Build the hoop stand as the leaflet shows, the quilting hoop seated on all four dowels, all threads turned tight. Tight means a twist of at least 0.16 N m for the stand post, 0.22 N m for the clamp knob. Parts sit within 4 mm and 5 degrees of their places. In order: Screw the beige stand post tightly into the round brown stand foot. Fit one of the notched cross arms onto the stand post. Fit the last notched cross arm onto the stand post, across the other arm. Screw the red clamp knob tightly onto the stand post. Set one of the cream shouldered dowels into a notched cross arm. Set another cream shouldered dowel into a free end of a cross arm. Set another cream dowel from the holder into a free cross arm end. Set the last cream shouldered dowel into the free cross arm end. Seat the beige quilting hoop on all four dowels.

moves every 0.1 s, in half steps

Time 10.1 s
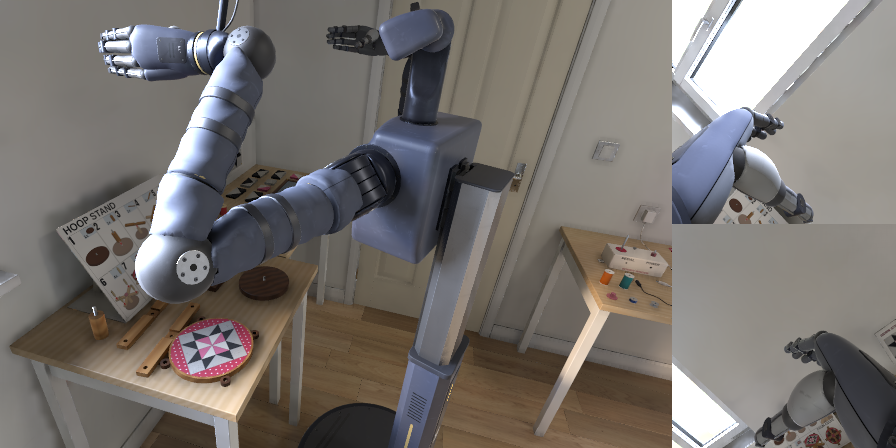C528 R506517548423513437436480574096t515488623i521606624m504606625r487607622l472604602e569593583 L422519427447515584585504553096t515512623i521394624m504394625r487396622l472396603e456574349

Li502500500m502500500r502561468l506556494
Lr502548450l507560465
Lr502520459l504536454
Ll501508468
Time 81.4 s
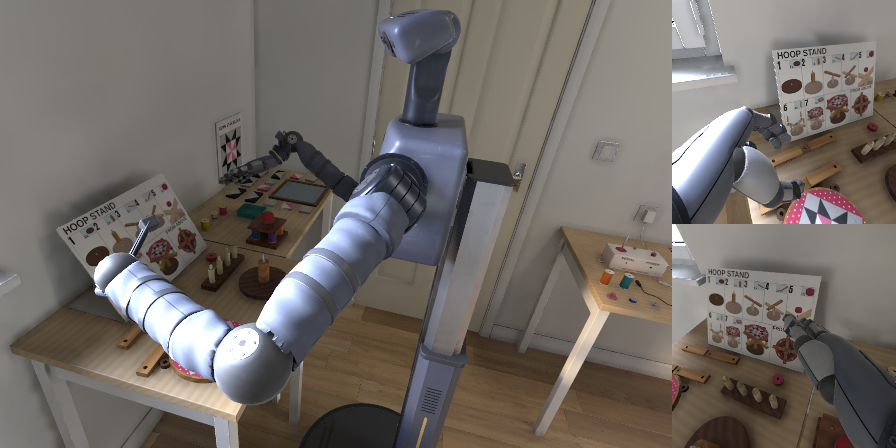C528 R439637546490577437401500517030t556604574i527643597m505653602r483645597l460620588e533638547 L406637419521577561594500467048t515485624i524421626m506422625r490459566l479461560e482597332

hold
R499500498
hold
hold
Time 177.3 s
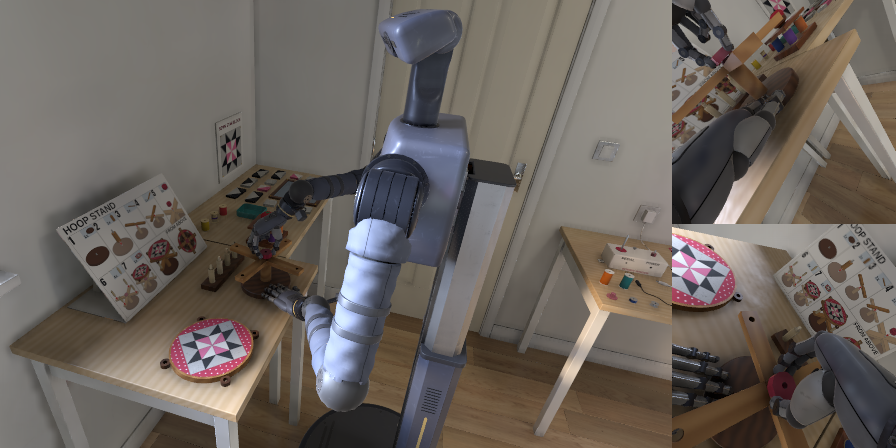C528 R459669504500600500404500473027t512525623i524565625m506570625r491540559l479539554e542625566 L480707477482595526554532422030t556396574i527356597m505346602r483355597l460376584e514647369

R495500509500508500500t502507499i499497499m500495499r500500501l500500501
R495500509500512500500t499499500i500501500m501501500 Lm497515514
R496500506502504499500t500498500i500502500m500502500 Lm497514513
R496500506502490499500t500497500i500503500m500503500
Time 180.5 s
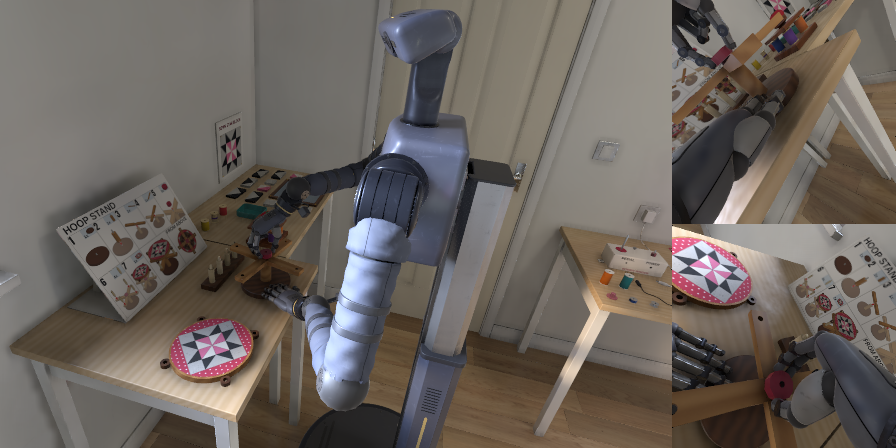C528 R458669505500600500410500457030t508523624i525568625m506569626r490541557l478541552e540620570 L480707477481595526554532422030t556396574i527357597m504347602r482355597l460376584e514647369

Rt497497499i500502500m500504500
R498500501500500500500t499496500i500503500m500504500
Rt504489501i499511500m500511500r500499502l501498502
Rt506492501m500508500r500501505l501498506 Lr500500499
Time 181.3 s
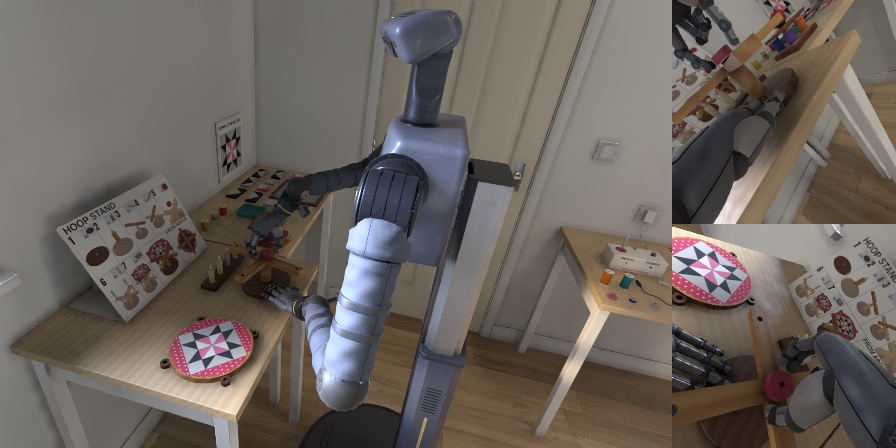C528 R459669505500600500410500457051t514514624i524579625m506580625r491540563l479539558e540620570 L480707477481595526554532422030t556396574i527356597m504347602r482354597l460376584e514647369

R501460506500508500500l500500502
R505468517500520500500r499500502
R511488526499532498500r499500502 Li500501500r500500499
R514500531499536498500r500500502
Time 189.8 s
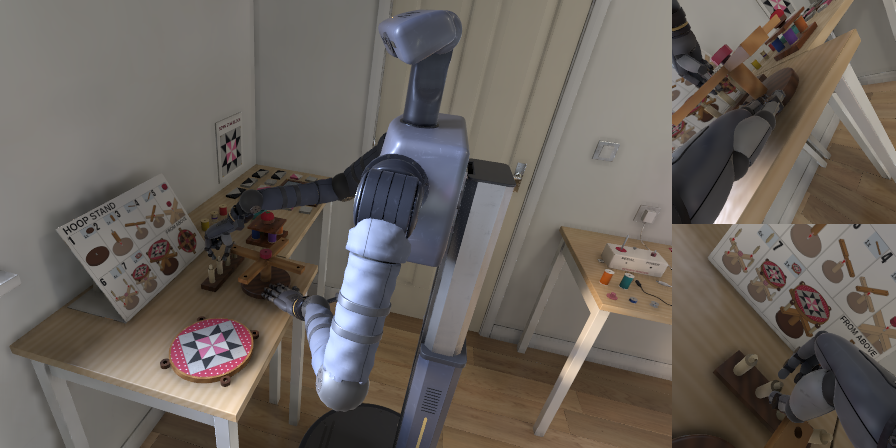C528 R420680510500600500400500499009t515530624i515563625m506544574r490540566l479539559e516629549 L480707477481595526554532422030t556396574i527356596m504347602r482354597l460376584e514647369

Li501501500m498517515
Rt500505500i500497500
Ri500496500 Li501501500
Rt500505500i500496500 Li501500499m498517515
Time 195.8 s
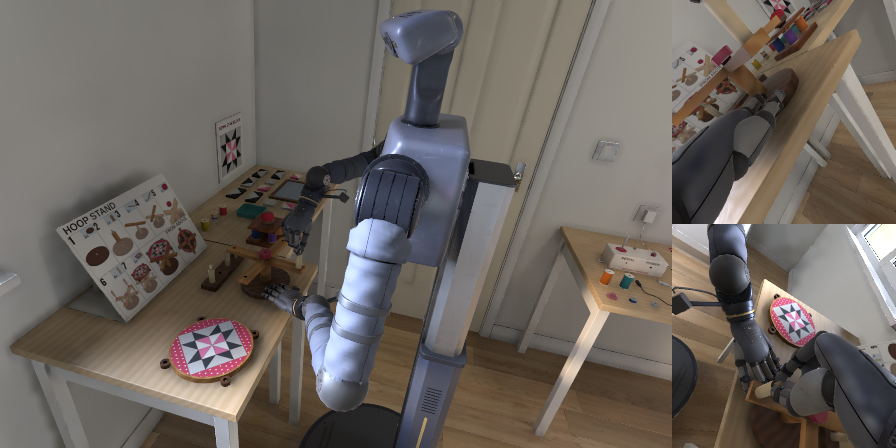C528 R485659495499600499450499413000t516537624i517555624m507545563r490543556l478542551e547611577 L480706477481595526554532422029t556396574i527357597m504347603r482355597l460376584e514647369

R501524508 Li500500501r500499498
Li500499500
hold
R500518504503500497500 Lm500515514r500499499
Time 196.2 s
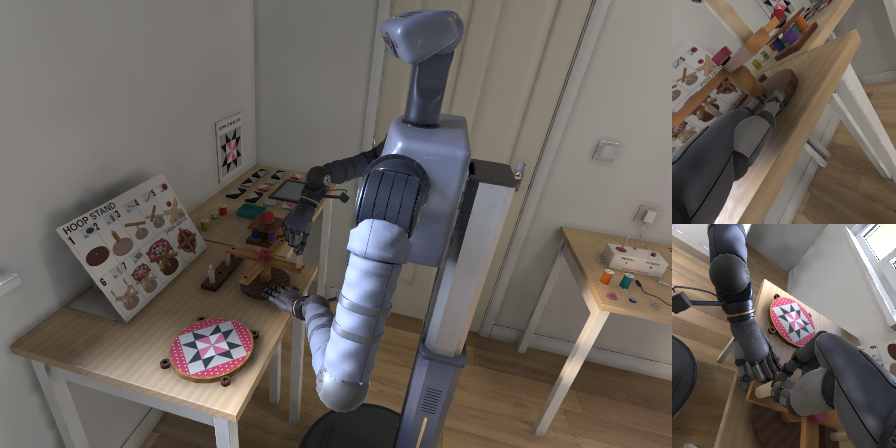C528 R485659495499600499450498413000t515537624i517555624m507545563r490543556l478542551e548611577 L480706477481595526554532422029t556396574i527356597m504347603r482356598l460376584e514647369

R499514503
R498508501
R498504501t501509497i501493498 Lm500515514r500498497
R498502501t500503499i500498499
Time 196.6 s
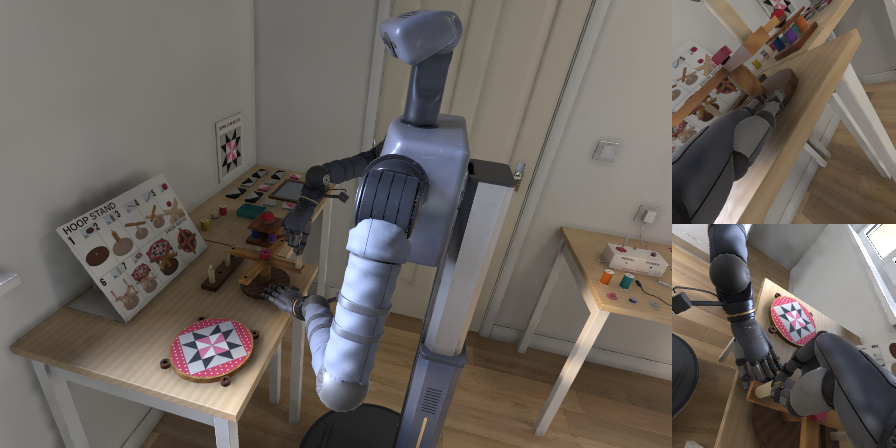C528 R485659495500600500450500413000t515537624i517556624m507545563r490543556l478542551e547611577 L480707477481595526555532422030t556396574i527356597m504347602r482354597l460376584e514647369

Rt500499500i500501500
Rt500498500i500502500
Rt500497500i500503500 Lr500500499
Rt500496500i499503500
hold
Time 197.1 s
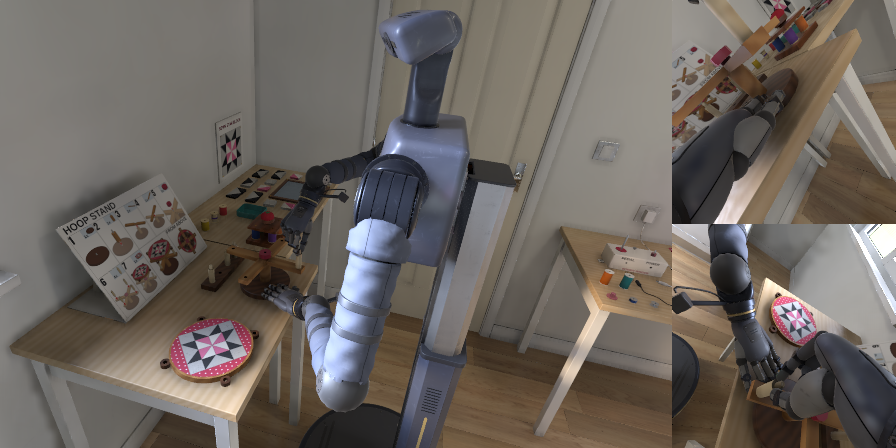C528 R485659495500600500450500413003t515534624i516558624m507545563r490543556l478542551e547611577 L480707477481595526555532422030t556396574i527356597m504347602r483355598l460376584e514647369

Ri500502500
Lm500515513
R498500501 Lr500499497
Rt500499500m500501503r500498503l500500502 Lm500514513
Ri499502501m500500505r500498507l501498505 Lr499499497
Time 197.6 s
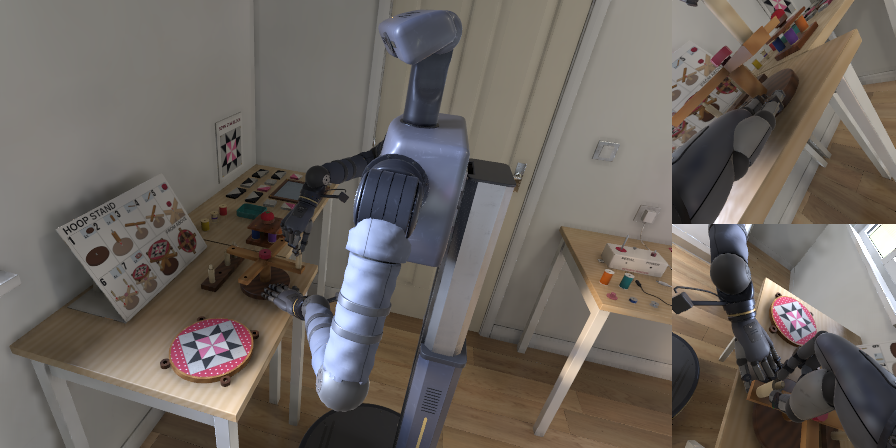C528 R485659495500600500450500413007t515531624i516561624m507545564r490542557l478542552e547611577 L480706477481595526554532422029t556396574i527356597m504347603r483356599l460376584e514647369

R498498501t500499500m500497506l501496504 Lr499498496
R498496501m500499506r500500503l501498504 Lm500514513r499498495
R498494501i500501500m500501504r500500502l500500503 Lr499497494
Rm500501504r500500502 Lm500514513r500498495
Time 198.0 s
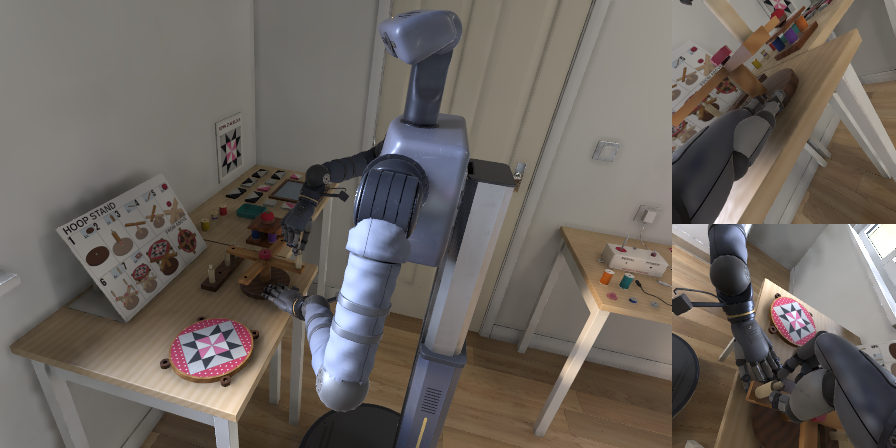C528 R485658495500600500450500413008t515530624i515563625m507544571r490541563l478539557e547611577 L480707477481595526555532423030t556396574i527356597m504347602r482354595l460376584e514647369

Rr500500502l500500502 Lr500500501
Rr500500502 Lr501502504
hold
R496498502l501500501
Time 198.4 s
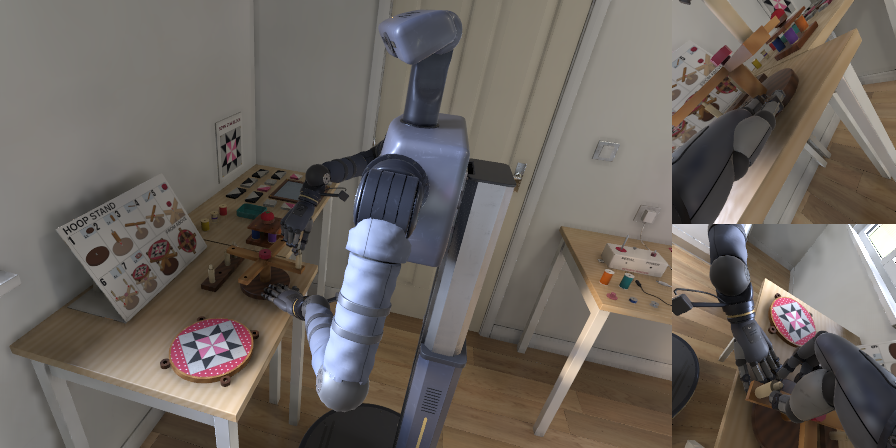C528 R485658495500600500450500413009t515530624i516564625m507544574r490540566l478539559e546611577 L480707477482595526555532423030t556396574i527356597m504347602r483355597l460376584e514647369

R489484505
R474470511500502500500 Lm500513513
R443476525500506500500
R412492538500510500500
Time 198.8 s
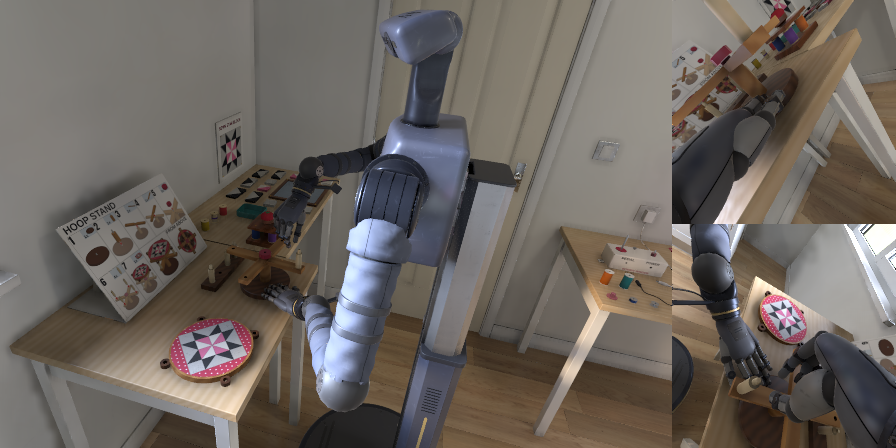C528 R477653499500600500448500415009t515530624i516564625m507544574r490541566l479539560e543610577 L480707477482595526555532423030t556396574i527356596m504346602r483355597l460376584e514647369

R395500545500512500500 Li500501501m500513513
R394502546500512500500 Lm499513512
R394502548500512500500 Lm499514513
R396506547500512500500 Lm499513512
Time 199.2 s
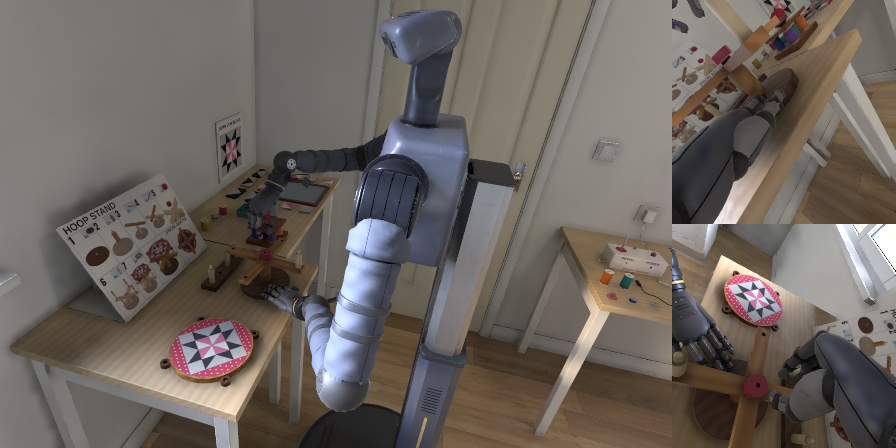C528 R454654509500600500441500420009t515530624i516564625m507544574r490541566l479539560e533611574 L480707477482595526555532423030t556396574i527356597m504347602r483355597l460376584e514647369

R398516547500512500500 Lm500513512
R399530544501512502500
R405548541501512502500
R412560538501512502500e454512465 Li500501501
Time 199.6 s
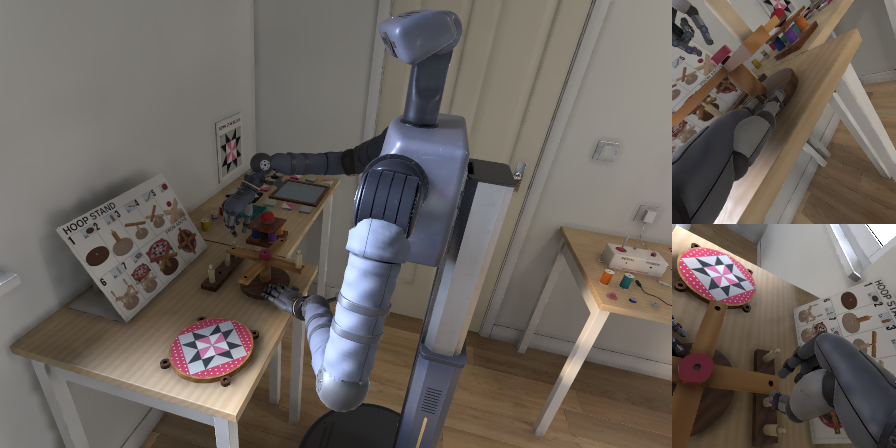C528 R436659517500600500435500424009t515530624i516564625m507544574r490541566l479539560e522613568 L480707477482595526555532423030t556396574i527356596m505347602r483355597l460376584e514647369

R427562534501510502500
R442552527501508502500
R467532514 Lm499513513
hold
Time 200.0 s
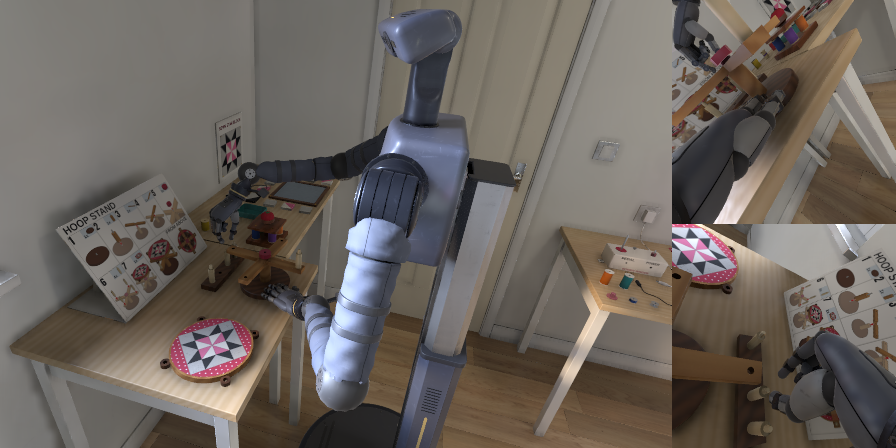C528 R424670522500600500431500428009t515530624i516564625m507544574r490541566l479539560e515615561 L480707477482595526555532423030t556396574i527356596m505346602r483355597l460376584e514647369

R499502503
hold
R498504501
R498518501 Li500501502
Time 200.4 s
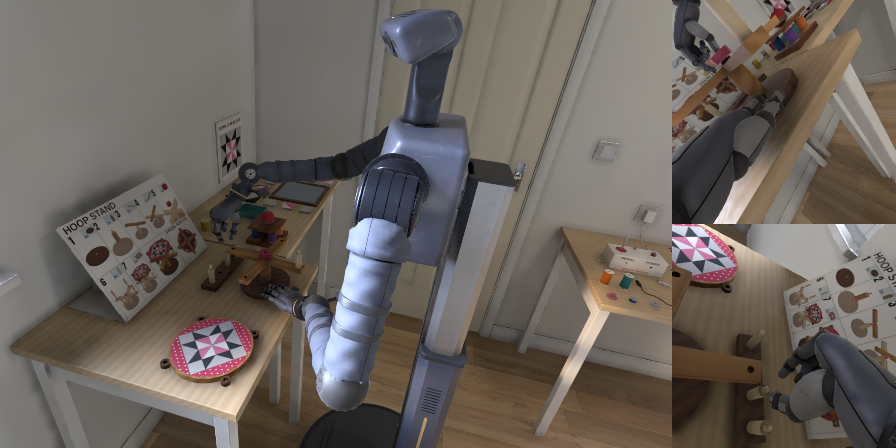C528 R424670522500600500430500428009t515530624i516564625m507544574r490541566l479539560e515616561 L480707477482595526555532423030t556396574i527356596m504346602r483355597l460376584e514647369

R498534501 Lm500514513
R498538501
R498534501 Li500501501
R498528501
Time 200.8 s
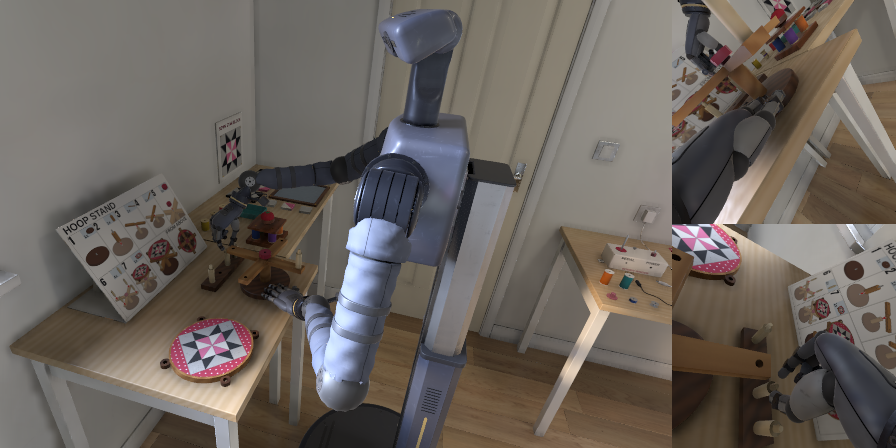C528 R424677522500600500431500428009t515530624i516564625m507544574r490541566l479539560e515618559 L480707477482595526555532423030t556396574i527356597m504347602r483355597l460376584e514647369

R498524501 Li500500499
R498516501
Li500501501
hold
Rt500504500i500496500 Li500501501
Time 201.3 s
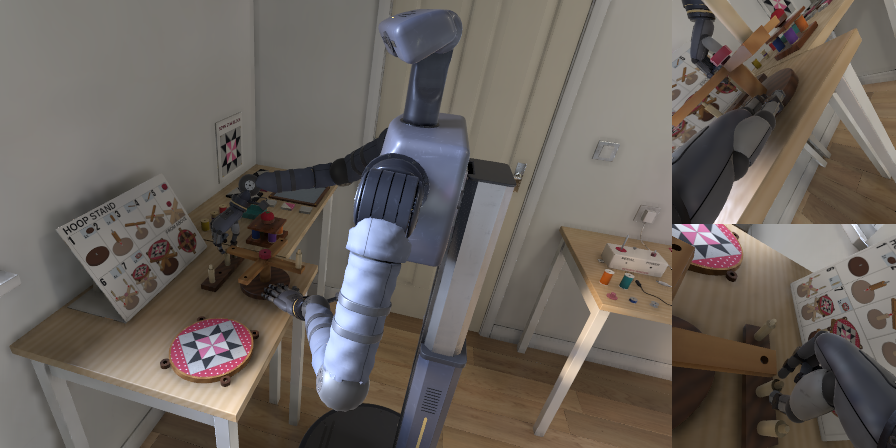C528 R424680522500600500430500428009t515530624i516564625m507544574r490541566l479539560e515619558 L480707477482595526555532423030t556396574i527356597m504347602r483355597l460376584e514647369

Ri500495500
Rt500504500i500495500
Rt500504500i500495500
Rt500504500i501495500 Li500501501
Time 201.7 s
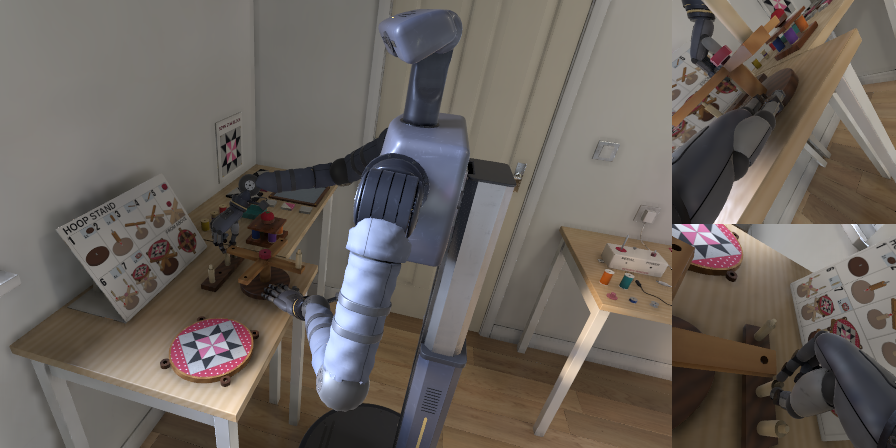C528 R424680522500600500430500428001t515535624i516558626m507544574r490541566l479539560e515619558 L480707477482595526555532423029t556396574i527357596m504347602r483355597l460376584e514647369

Rt500504500i501495500
Rt500502499i500497499 Li500501502
Rt500505498i500494498m500500499r500500498l500500498
Rt500504499m500500497r500500497 Li500501501
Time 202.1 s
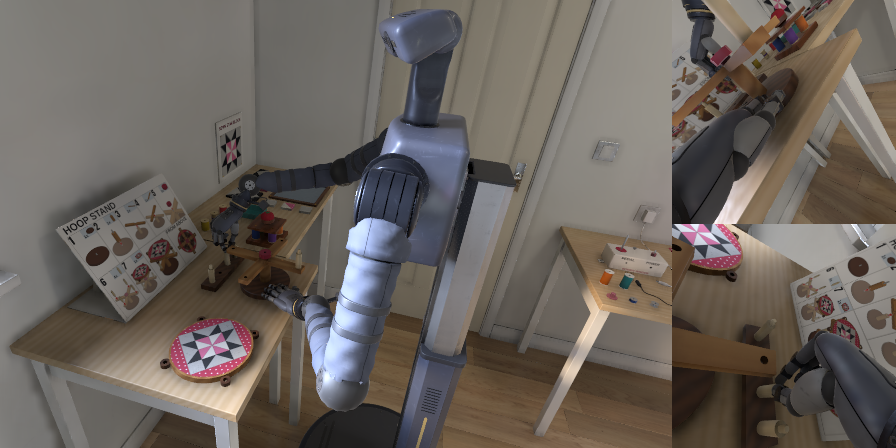C528 R424680522500600500430500428000t515539623i517552625m507544573r490541565l479539559e515619558 L480707477482595526555532423030t556396574i527357597m504347602r483355597l460376584e514647369

Rl500500497
Rm500500497r500500497
Rt500503501i500499501m499500503r500500503l500500502 Lm499513512
hold
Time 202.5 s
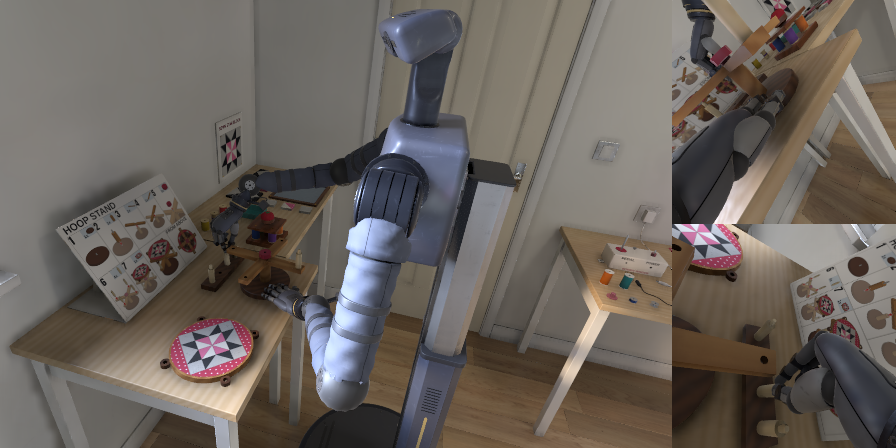C528 R424680522500600500430500428000t515540625i516553626m506544572r490540564l479539558e515619558 L480707477482595526555532423029t556396574i527357597m504347602r483355597l460376584e514647369

Rt500495500i500504500r500500502l500500502
Rt500489499i499511499m500500501r500500501
Li500501502
Rt500494500
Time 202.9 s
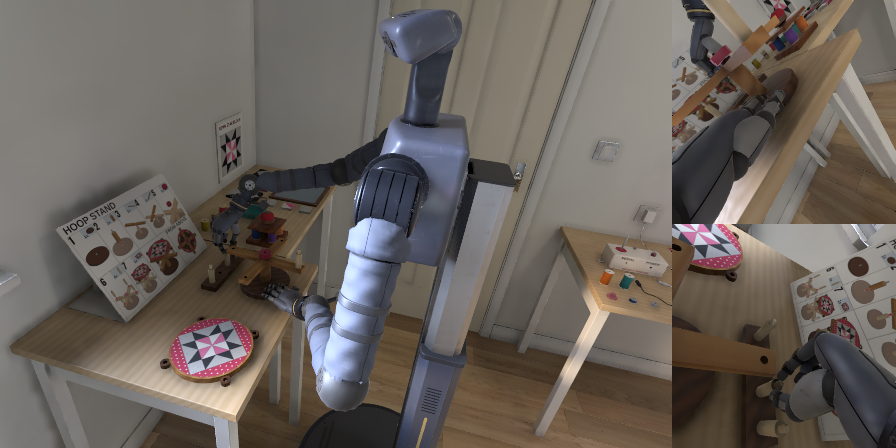C528 R424680522500600500430500428007t515531624i516561625m506544574r490540566l478539559e515619558 L480707477482595526555532422030t556396574i527356597m504347602r483355597l460376584e514647369

hold
Li501500500
R498498501
R498482501 Lm500513513
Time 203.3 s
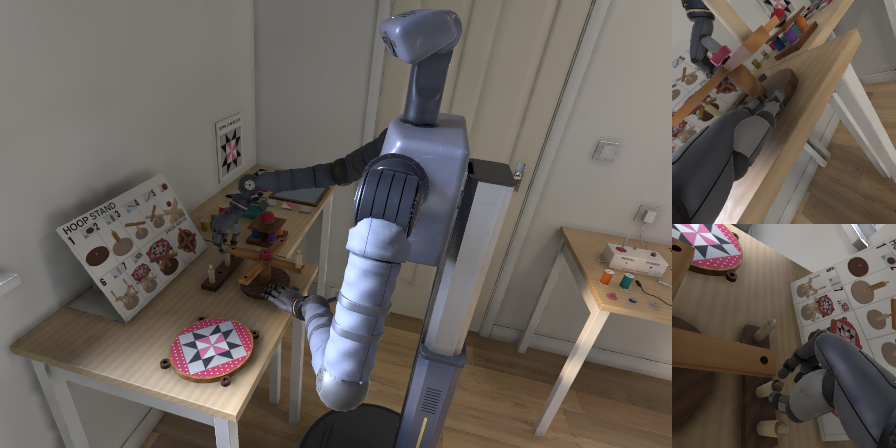C528 R424679522500600500430500428009t515530624i516564625m506544574r490540566l478539559e515619558 L480707477482595526555532422030t556396574i527356596m504347602r483355597l460376584e514647369

R498464501 Li500500499
R498454501 Lm500513513
R500456500 Li499501501
R499474503 Lr499500501
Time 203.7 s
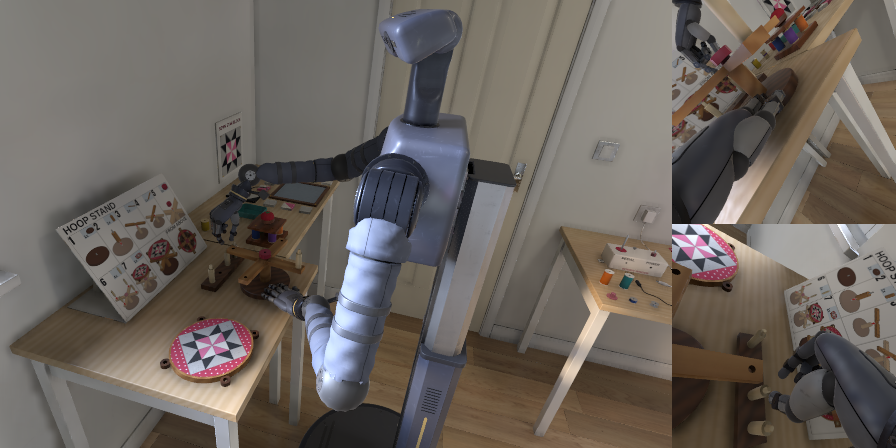C528 R424670522499600500430500428009t515530624i516564625m506544574r490540566l478539559e515616561 L480707477482595526555532422030t556396574i527356596m504346602r483355597l460376584e514647369

R498492501
Lm500514513r500501501
Lr500500499
Lr501500500
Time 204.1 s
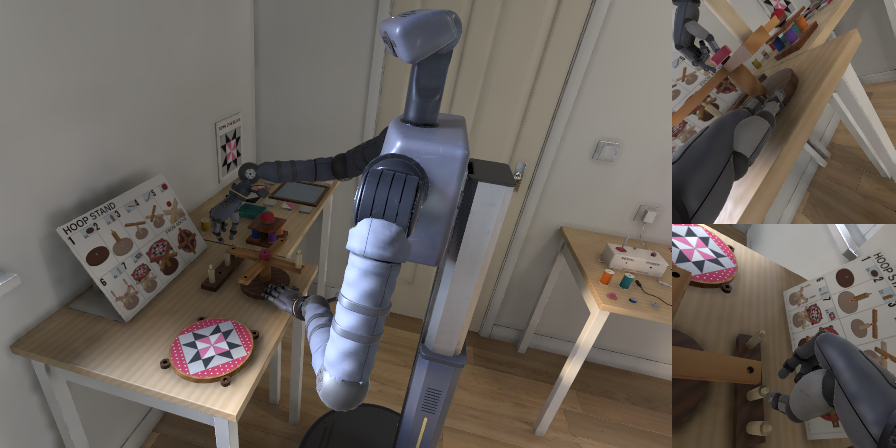C528 R424670522500600500430500428009t515530624i516564625m506544574r490540566l478539559e515616561 L480707477482595526555532423030t556396574i527356597m504347602r482355597l460376584e514647369

R499502503
R497502503 Li500501501r500501501
hold
Lr499499499
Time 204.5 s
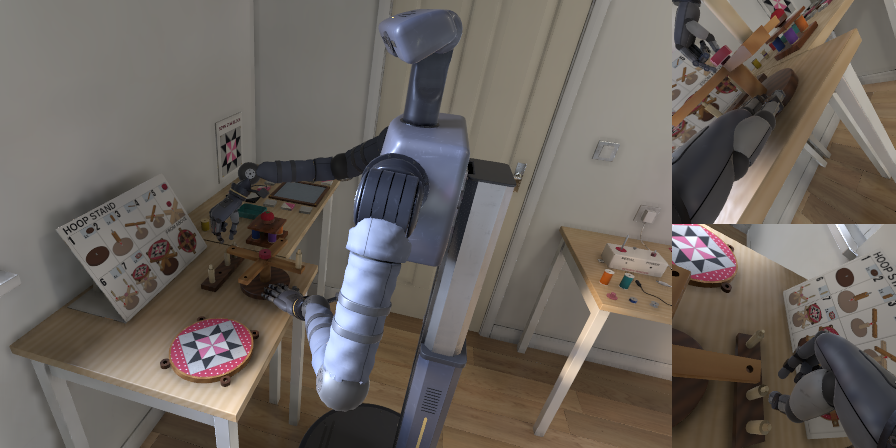C528 R424670522500600500430500428009t515530624i516564625m506544574r490540566l478539559e515616561 L480707477482595526555532423030t556396574i527357597m504347602r482354596l460376584e514647369

Lr499500500
Lr500501501
R498506501
R498526501
R497548499
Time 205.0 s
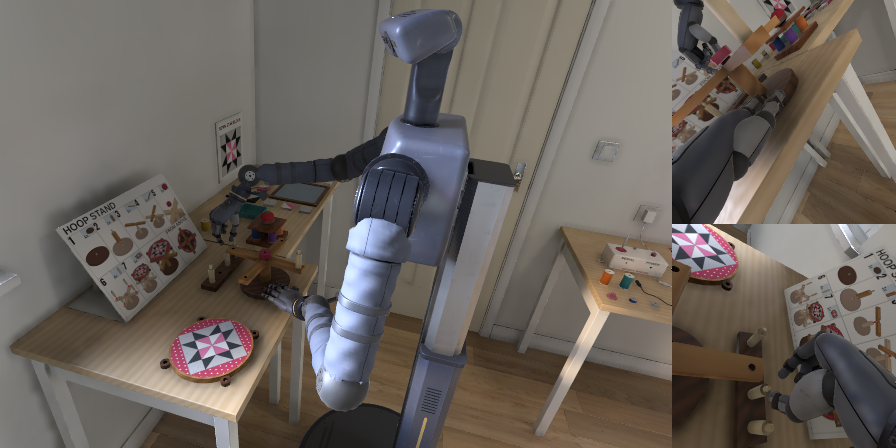C528 R424673522500600500431500428009t515530624i516564625m506544574r490540566l478539559e515617560 L480707477482595526555532423030t556396574i527357597m504347602r482355597l460376584e514647369

R497550499
R498538501
R498522501
hold
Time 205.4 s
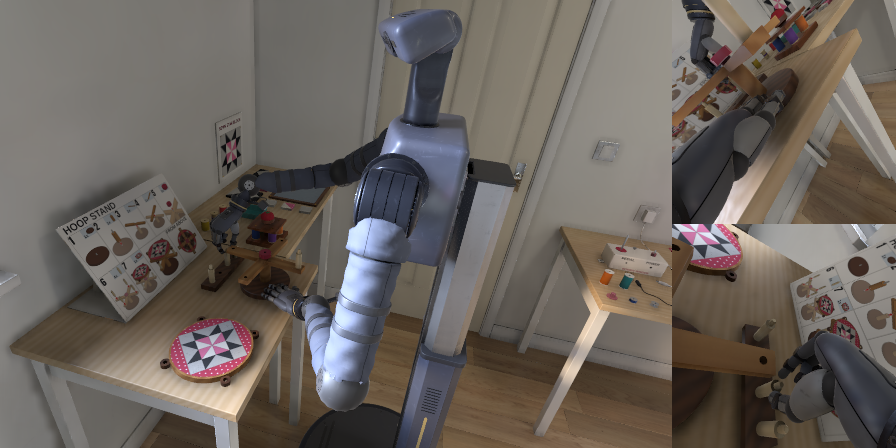C528 R424680522500600500431500428009t515530624i516564625m506544574r490540566l478539559e514619558 L480707477482595526555532423029t556396574i527357597m504347602r482355597l460376584e514647369

hold
Rt500505500i500497500
Rt500506500
Ri500497500
Rt500505500i500496500
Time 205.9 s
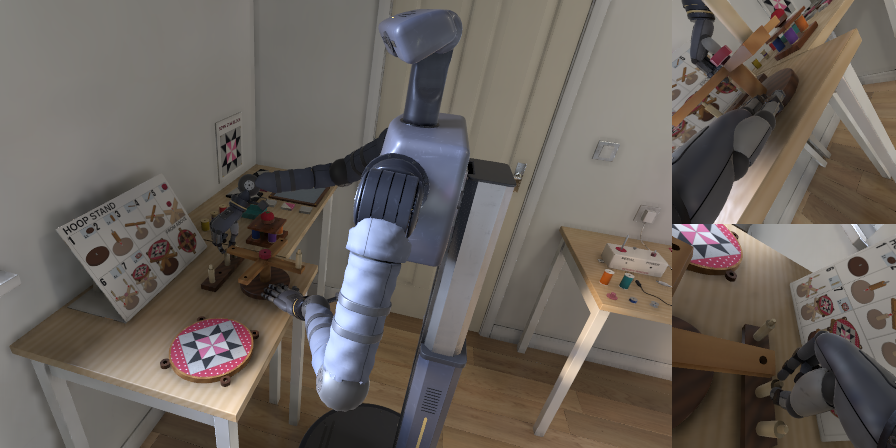C528 R424680522500600500430500428002t515535624i516560625m506544574r490540566l478539559e514619558 L480707477482595526555532423029t556396574i527357597m504347602r482355597l460376584e514647369

Rt500504500
Rt500504500i501496500 Lr501501500
Rt500502499i500499499
Rt501506498i501494498m500500498r500500498l501500499
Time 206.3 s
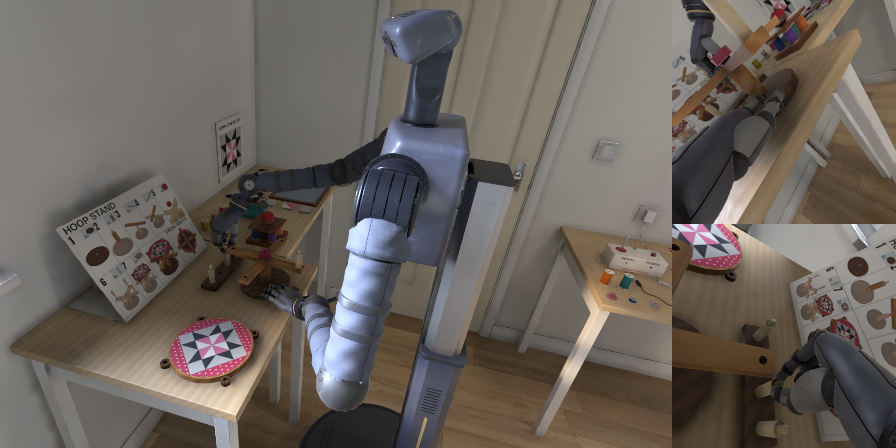C528 R424680522500600500430500428000t515537625i516559625m506544574r490540566l478539559e514619558 L480707477482595526555532423029t556396574i527357597m504347602r483356597l460376584e514647369

Rt501507498m500500497r500500497l501500497 Lr500499500
Ri501494498m500500497r500500497 Lr500500501
Rt500507498i501494498m500500497r500500497l501500497
Rm500500497r500500497 Li500501501m499513513
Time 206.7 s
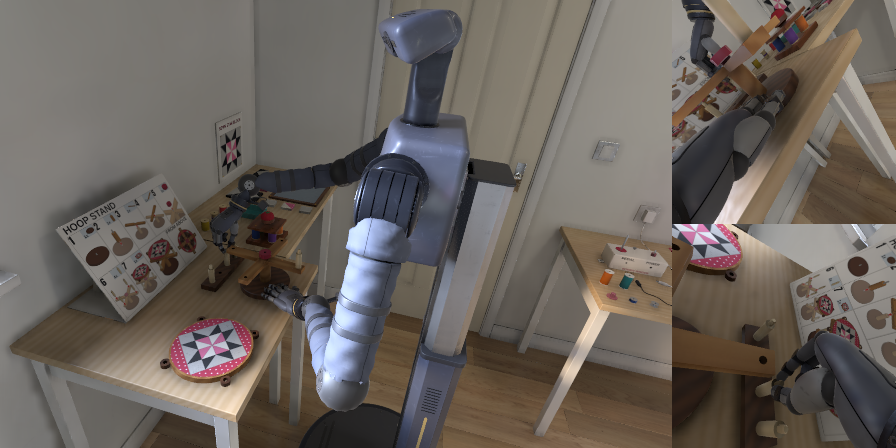C528 R424680522500600500430500428000t515538624i516558625m506544570r490540562l479539556e514619558 L480707477482595526555532423029t556396574i527357597m504347602r483355597l460376584e514647369

Rm500500497r500500497l500500498
R498496501 Lr499500500
R498474501500502500500t501506498m500500497r500501498l500501498
R499448503 Lm500513512
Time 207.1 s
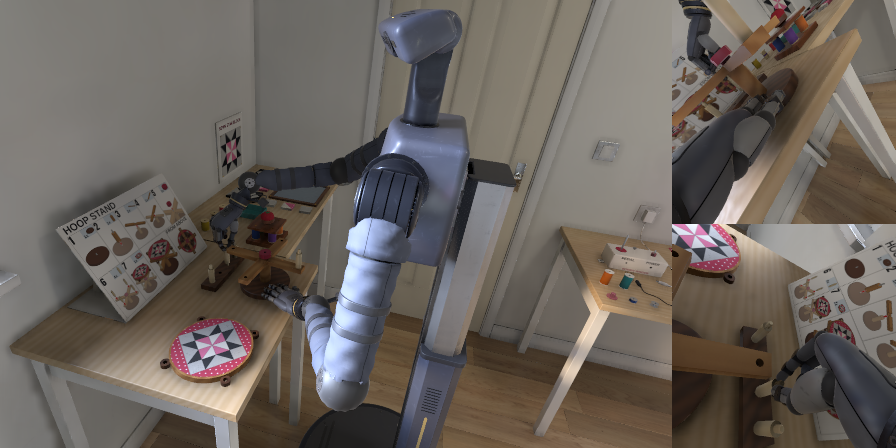C528 R424676522500600500430500429000t515538624i516558625m506544567r490540559l479540553e515619558 L480707477482595526555532423030t556396574i527357597m504346602r482355597l460376584e514647369

R498420501500504500500e499468529
R500404500499506498500m500500498r500501498l500501499e498460531
R498392501499508498500
R501390502500508500500
